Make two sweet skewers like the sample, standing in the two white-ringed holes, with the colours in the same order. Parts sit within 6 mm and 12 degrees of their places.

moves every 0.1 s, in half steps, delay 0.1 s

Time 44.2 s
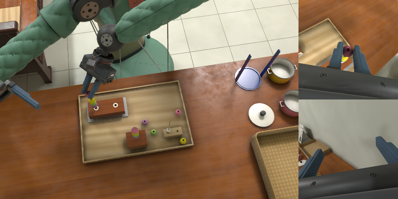C567 R427642292583507444446486417110e326741366 L442722346456569443421500561022e575629415

L502538508e499534472
L500518506e497520482
Le494510490
L500496504
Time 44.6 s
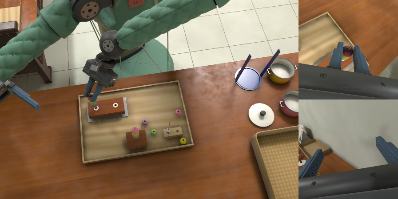C567 R427642292583507444446486417110e326741366 L442727347456569443421500561022e575633412

hold
hold
L502496502500502502511
hold
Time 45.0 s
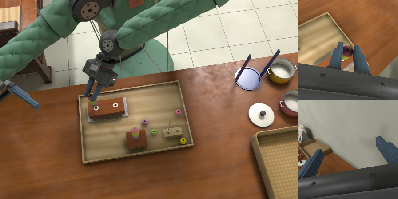C567 R427642292583507444446486417110e326741366 L442727347455569443421500561022e575633412

L500498502500500500500
hold
L504496506
L519492515500498500500e506496506
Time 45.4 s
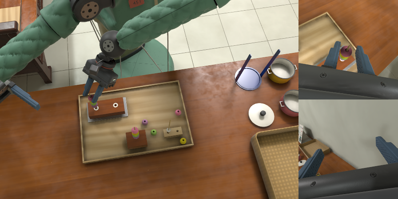C567 R426642292583507444446486417110e326741366 L442727347455569443421500562033e576634412

L537492522498492500500e525494513
L567496519498486500500e545504518
L588504508498484502500e561514521
L604510494498480502500e569522521
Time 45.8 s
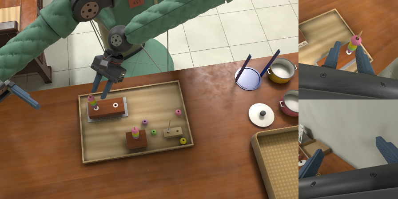C567 R427642292583507444446486417110e326741366 L452727350459568439417500556033e582633415

L607518483498478500500e565528517
L605522476498480500500e561532517
L603522472498482500500e559532520
L603522470496482500500e559534520
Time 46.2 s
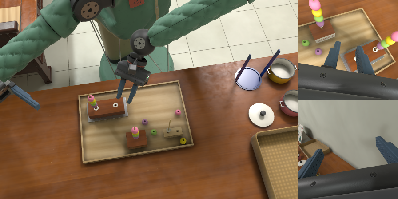C567 R427642292583507444446486417110e326741366 L478732345468567432409500542033e601639423

L605522468496482500500e557534520
L605522466498484500500e553534522
L601522466498486500500e549532522
L597522466498486500500e545532520
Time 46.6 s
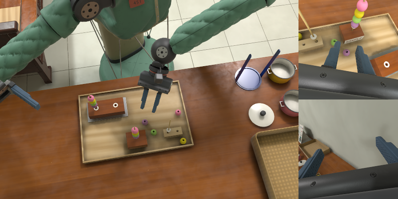C567 R427642292583507444446486417110e326741366 L500737337476565428405500531033e614646429

L585518470498488500500e539530516
L565514477498490500500e526524509
L545508486
L520502495500498500500
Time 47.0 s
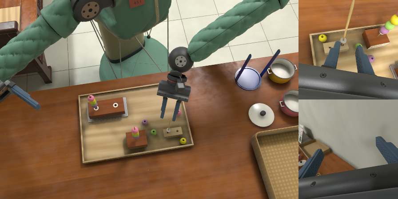C567 R427642292583507444446486417110e326741366 L514741332481564426403500525033e621650433

hold
hold
hold
hold
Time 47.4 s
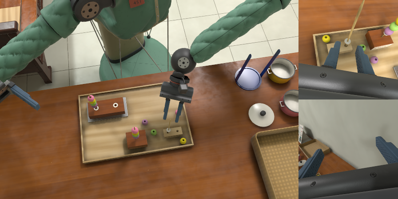C567 R427642292583507444446486417110e326741366 L515741331481564426403500524033e621651433

L497502484
L493508466500498500500
L488512456e472516461
L490510460e475514465
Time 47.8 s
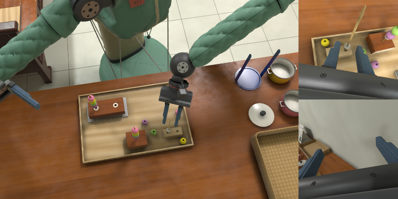C567 R427642292583507444446486417110e326741366 L513743325482565426403500524033e619653429

L495504476e483510477
Le491506486
hold
hold
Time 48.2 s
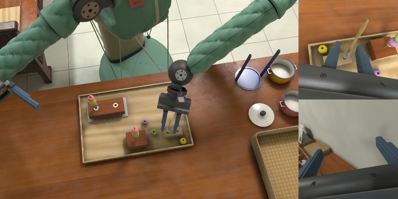C567 R427642292583507444446486417110e326741366 L513744322482564426403500524033e617653427

L500498502500500500467
hold
hold
L500496504
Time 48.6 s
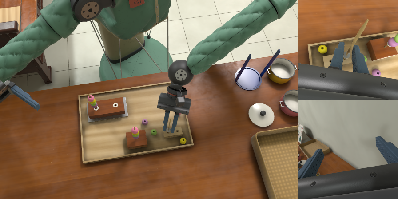C567 R427642292583507444446486417110e326741366 L512744322482565426403500524003e617653427

hold
hold
L500494504
L500478504
L500460504e488472506
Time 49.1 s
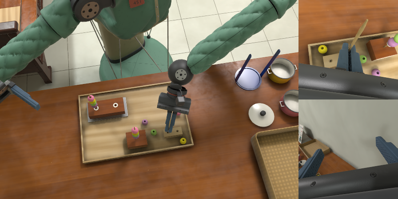C567 R427642292583507444446486417110e326741366 L512743322482565426403500524003e617653427

L498444504e483458513
L494442506e480460511
L479456515e480472501
L459474524e473484485
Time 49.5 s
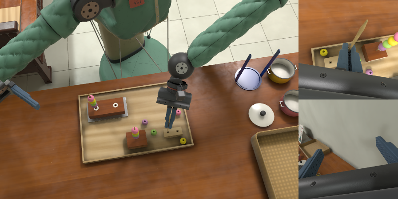C567 R427642292583507444446486417110e326741366 L510732323482565426403500524003e614644431

L433490537498500500500e463494470
L414494546e452496460
L402496554e444498452
L398496556e438496451
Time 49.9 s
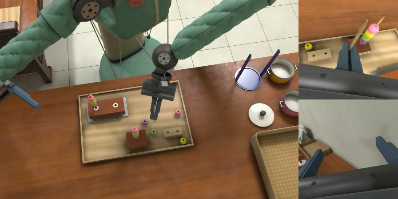C567 R427642292583507444446486417110e326741366 L493731332482564425403500524003e605641425

L402498556e434496451
L400500556e426498451
L404502554e424500451
L412504550e426502455
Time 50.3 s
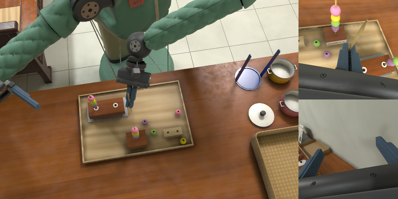C567 R427642292583507444446486417110e326741366 L473731343482564425403500523003e591640416

L430504539e438502463
L453504528498502502500e457506474
L477500517e475504485
Le490508490
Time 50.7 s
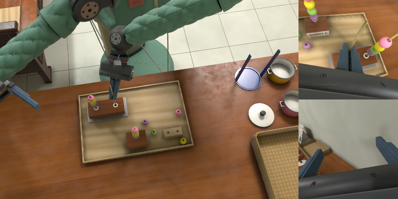C567 R427642292583507444446486417110e326741366 L461732349481563425403500524003e582639411

hold
hold
L500506502502498498500
L500514502504498498500
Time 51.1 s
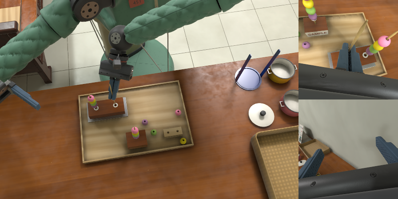C567 R427642292583507444446486417110e326741366 L461733349482564425403500524003e581639410

L500518502
L500518502502500500500
L500520502
L500522502e491520484
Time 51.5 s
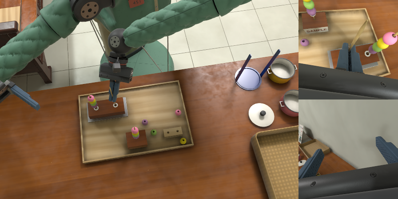C567 R427642292583507444446486417110e326741366 L461738349482565426403500523003e581642408

L500524504e489520484
L500522504e491520484
hold
hold
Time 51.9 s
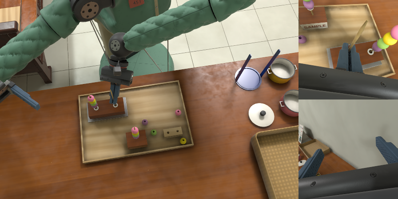C567 R427642292583507444446486417110e326741366 L461742349482565426403500523003e580645406

L500498504
hold
hold
L500498502
L500498502500500500535
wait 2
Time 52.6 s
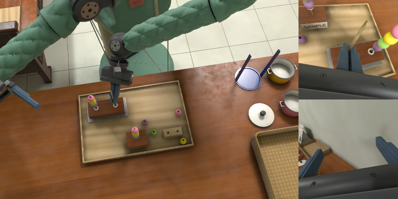C567 R427642292583507444446486417110e326741366 L461742349483565426403500523003e580645406

hold
hold
hold
L505496514
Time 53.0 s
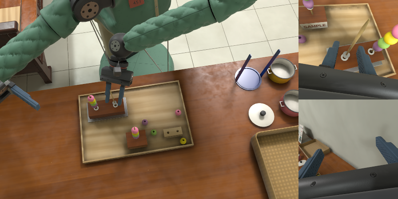C567 R427642292583507444446486417110e326741366 L461743349482565426403500523038e580645406

L509496532
L518498547500496500500e508500504
L530500555500492500500e510494508
L540502540500488500500e512496507
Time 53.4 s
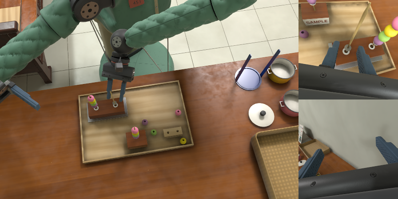C567 R427642292583507444446486417110e326741366 L464743355484565426402500521038e582644408

L546504510500482500500e512504503
L553510474500480500500e514512501
L566516443500478500500e522520499
L573522429502480500500e526526499
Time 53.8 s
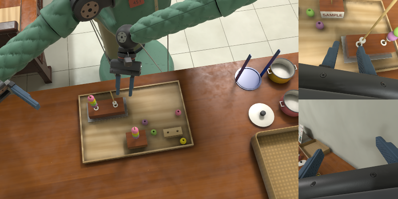C567 R427642292583507444446486417110e326741366 L474745355493565424400500509038e587645410

L573524423502482500500e528530497
L561522435500486500500e522530495
L546516450e514524495
L527508473498496498500
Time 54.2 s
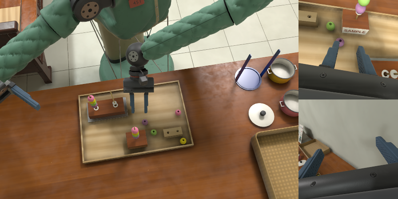C567 R427642292583507444446486417110e326741366 L488750339502566425400500497038e593650410

L512502490
L502498500
hold
hold
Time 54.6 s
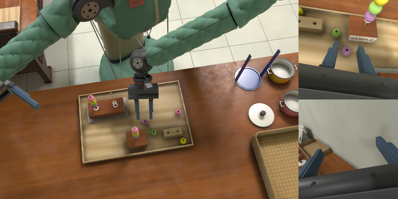C567 R426642292583507444446486417110e326741366 L491751336503565424400500496038e593650410

L500514498
L500530494500500502500
L500536490e495534478
L502532490e489528480
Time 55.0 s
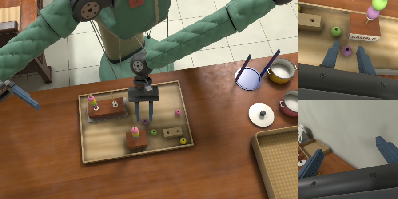C567 R427642292583507444446486417110e326741366 L491756335503566425400500496038e593655407

L500518496e491520484
hold
L500496504500500500500
L502498504
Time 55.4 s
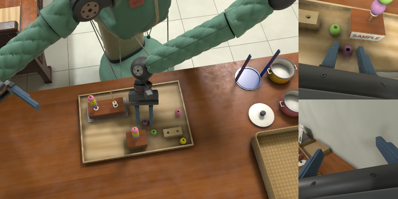C567 R427642292583507444446486417110e326741366 L491759334503566425400500496038e592657406

L502496502500500500482
hold
hold
hold
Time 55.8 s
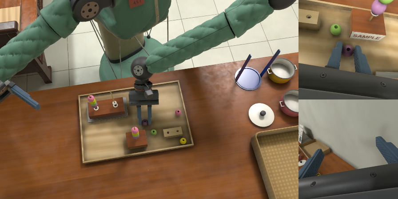C567 R427642292583507444446486417110e326741366 L491759334503566425400500496023e592657406

L498494504
L496478504
L490458506500502500500
L478432511500504500500e491456516
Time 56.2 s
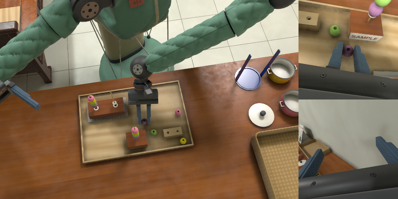C567 R427642292583507444446486417110e326741366 L490755334502566425400500497023e592654407

L465408518500508500500e481442523
L457396520500508500500e479438525
L453396518500510500500e479442525
L447394518500510500500e475444523
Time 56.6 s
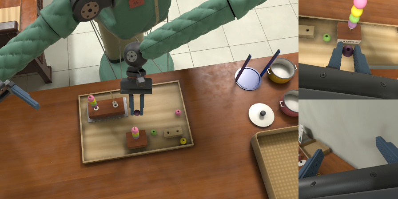C567 R426642292583507444446486417110e326741366 L481735338498566425400500503023e589640414

L445400520500510500500e471450519
L439408523500508500500e465456514
L435422523500508502500e458464506
L441444521e458476498
